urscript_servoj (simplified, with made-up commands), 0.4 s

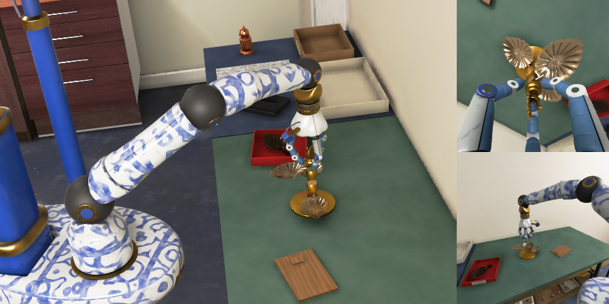R joints -19 52 47 66 143 -76 118, 485 390 146, 0 0 -100, -56 83 0, 32, tips 0 -25 146, 21 12 146, -19 11 146. Torso joints 516. Base. Camera 806 -1113 1159, -29 80 -53, 96 28 -10
servoj([-0.3257, 0.9064, 0.8232, 1.1596, 2.5029, -1.3220, 2.0638])
rq_move(198)
set_thumb([0.000, -0.025, 0.146])
set_index([0.021, 0.012, 0.146])
set_middle([-0.019, 0.011, 0.146])
set_torso([0.516])
set_base([0.000, 0.000, 0.0000])

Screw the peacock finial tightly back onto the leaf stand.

servoj([-0.2674, 0.9674, 0.9780, 1.1565, 2.3729, -1.3743, 1.2444])
rq_move(192)
set_thumb([0.000, -0.026, 0.146])
set_index([0.022, 0.013, 0.146])
set_middle([-0.022, 0.012, 0.147])
set_base([0.000, 0.000, -0.0003])
